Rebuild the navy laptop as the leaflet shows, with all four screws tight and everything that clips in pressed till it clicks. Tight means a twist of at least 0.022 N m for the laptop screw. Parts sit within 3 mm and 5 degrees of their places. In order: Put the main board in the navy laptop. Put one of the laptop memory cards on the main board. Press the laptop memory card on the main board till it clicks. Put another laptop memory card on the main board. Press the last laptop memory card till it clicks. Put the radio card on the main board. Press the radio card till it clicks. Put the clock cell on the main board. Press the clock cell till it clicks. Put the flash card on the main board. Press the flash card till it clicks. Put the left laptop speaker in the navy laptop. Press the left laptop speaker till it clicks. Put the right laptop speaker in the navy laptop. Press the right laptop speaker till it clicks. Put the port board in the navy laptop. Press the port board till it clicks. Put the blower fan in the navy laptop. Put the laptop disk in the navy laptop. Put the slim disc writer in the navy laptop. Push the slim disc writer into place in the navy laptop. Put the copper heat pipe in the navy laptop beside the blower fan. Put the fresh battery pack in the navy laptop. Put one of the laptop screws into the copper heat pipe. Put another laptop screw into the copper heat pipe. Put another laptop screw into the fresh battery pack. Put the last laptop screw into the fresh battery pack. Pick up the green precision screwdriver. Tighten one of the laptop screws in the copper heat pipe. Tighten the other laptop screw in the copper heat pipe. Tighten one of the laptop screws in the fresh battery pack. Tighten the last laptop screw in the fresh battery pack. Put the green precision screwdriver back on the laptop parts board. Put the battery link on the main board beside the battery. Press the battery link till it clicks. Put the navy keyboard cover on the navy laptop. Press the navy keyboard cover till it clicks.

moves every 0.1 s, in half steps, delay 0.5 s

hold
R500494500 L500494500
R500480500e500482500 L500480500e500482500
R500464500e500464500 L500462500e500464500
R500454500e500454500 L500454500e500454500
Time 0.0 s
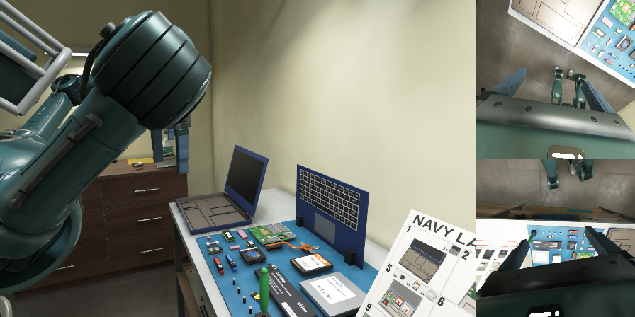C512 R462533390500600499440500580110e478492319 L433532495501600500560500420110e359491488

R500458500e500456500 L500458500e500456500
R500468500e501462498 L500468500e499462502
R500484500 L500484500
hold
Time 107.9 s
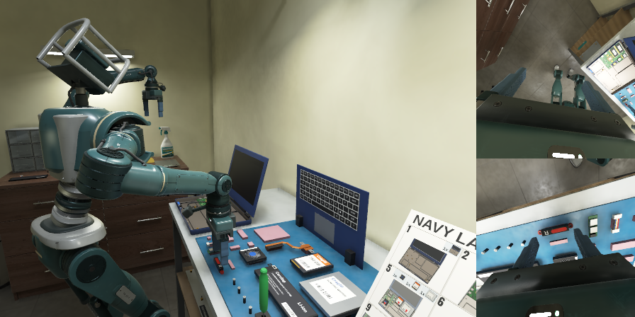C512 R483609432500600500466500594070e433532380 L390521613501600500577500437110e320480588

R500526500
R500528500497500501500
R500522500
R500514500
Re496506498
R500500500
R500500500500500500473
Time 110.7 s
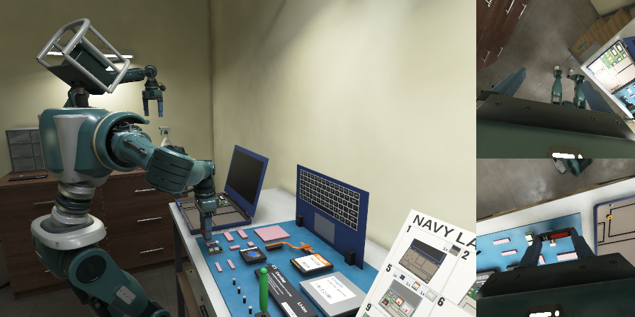C512 R467608470500600499465501594057e471533402 L390520613501600501577500437110e320480588

R469498572
R479500545
R491500522
hold
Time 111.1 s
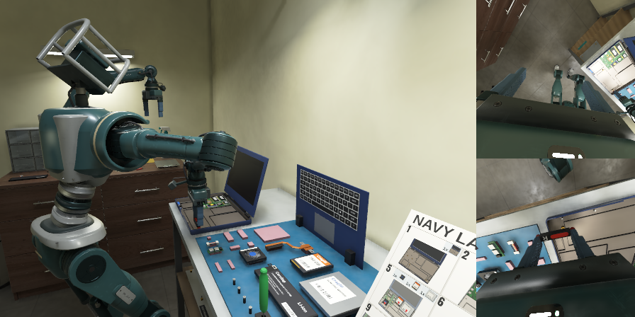C512 R458608492500600499465501594057e490529433 L390521613501600501577500437110e320480588

hold
hold
hold
B500499500
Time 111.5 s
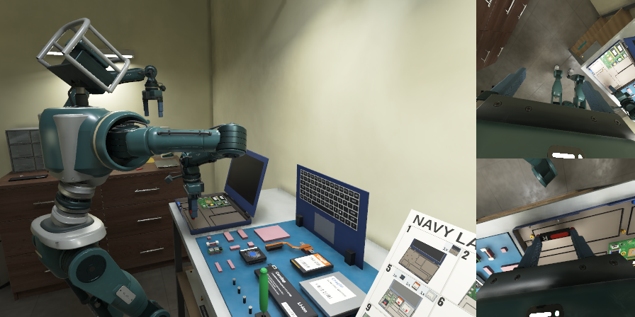C512 R452608506499600500465500594057e493528449 L390521613501600500577500437110e320480588

B497496500
B493490500
B487482501
B483475502
B479469502
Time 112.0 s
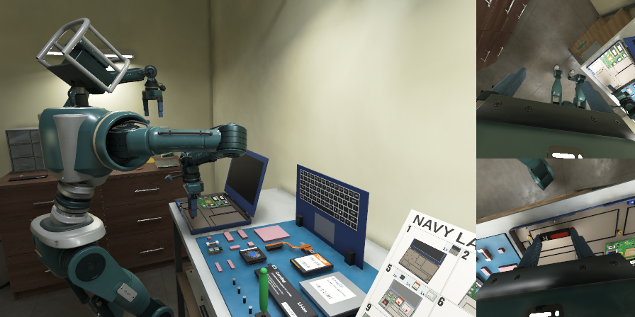C512 R452608506499600500465500594057e493528448 L390521613501600500577500437110e320480588

B477467501
B477466501
B478467502
B480470502
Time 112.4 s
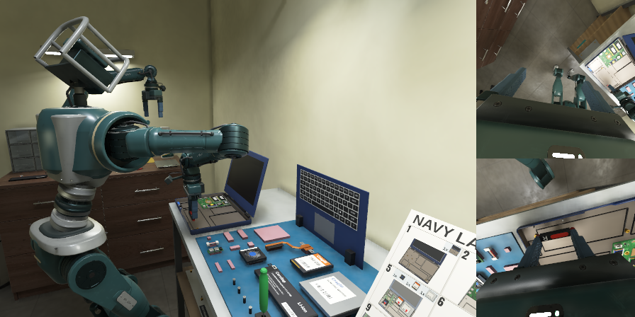C512 R454608499499600500465500594057e495528441 L392521605501600500578500437110e322480580

B482475501
B487481501
B492489501
hold
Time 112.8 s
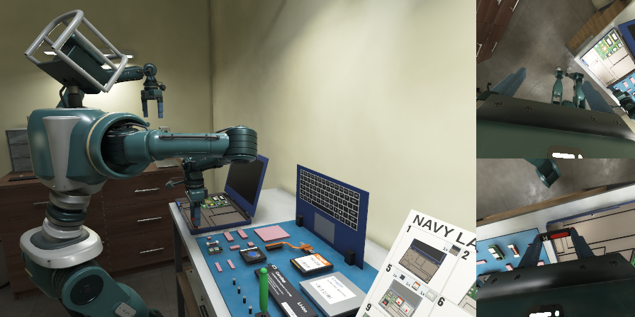C512 R459608483499600500464500593057e501528425 L396521589501600500578500437110e326480564

R499500502
hold
hold
hold
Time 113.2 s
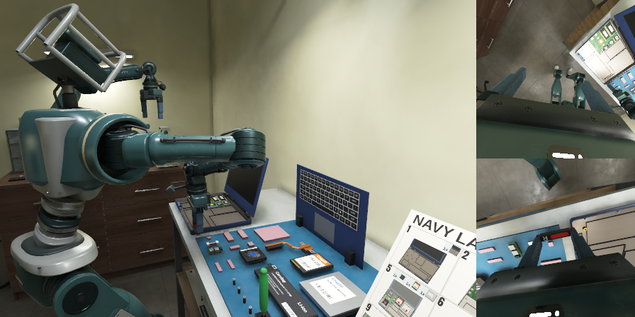C512 R462608473499600500464500593057e504528416 L399520579501600501578500437110e329480554

hold
hold
R494500517
R482500538
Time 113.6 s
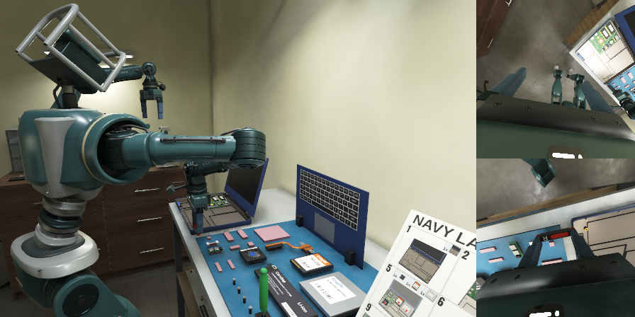C512 R462608473499600500464500593057e503528416 L399521579501600500578500437110e329480554

R469500574
R458500598
R457500597
R464502578
R481512546
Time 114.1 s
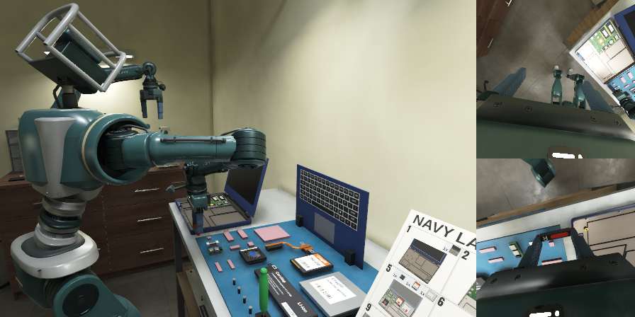C512 R461608475499600500464500593057e504528421 L399520579501600501578500437110e329480554

R493522519e492508525
R501518503
hold
hold
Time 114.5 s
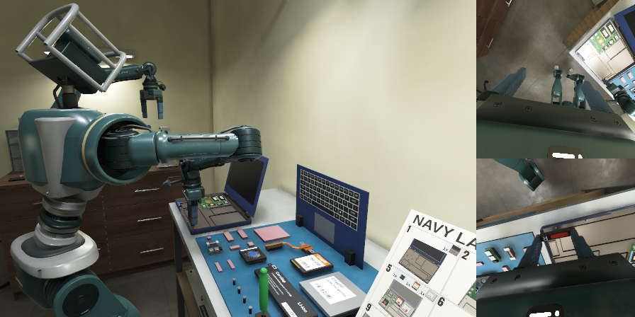C512 R453609494500600499464501593057e501529444 L399521579501600500578500437110e329480554

R500500500
hold
hold
hold
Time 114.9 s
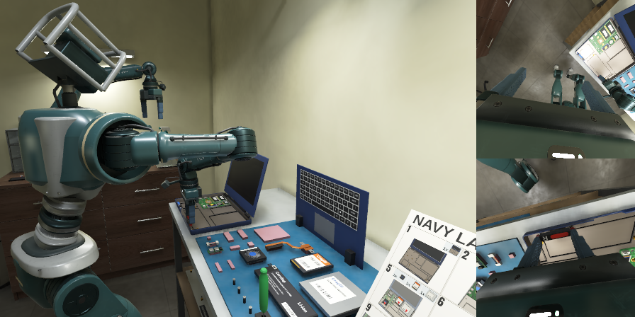C512 R451612498499600500464500593057e500530447 L399521579501600500578500437110e329480554

R502508501
R502514501500498500500
R502520501
R500520500
R500518500
R500514500
R500508500
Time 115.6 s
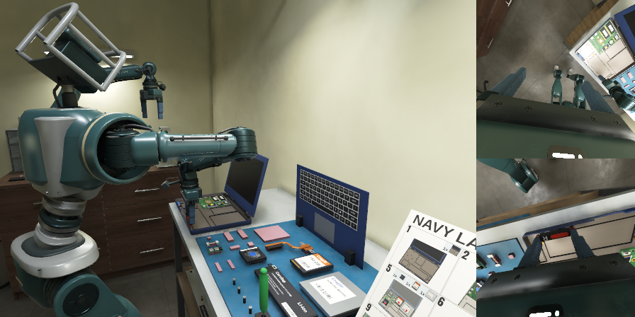C512 R452613498500600500464500593057e500531447 L399521579501600500578500437110e329480554

hold
hold
R500502500500500500500
hold
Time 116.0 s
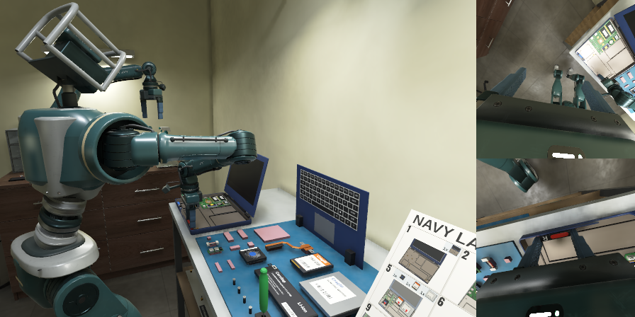C512 R452617498499600500463500593057e500533447 L399521579501600500578500437110e329480554

hold
hold
R500502500500500500510
R500502500500500500506
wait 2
R500498500
R500490500
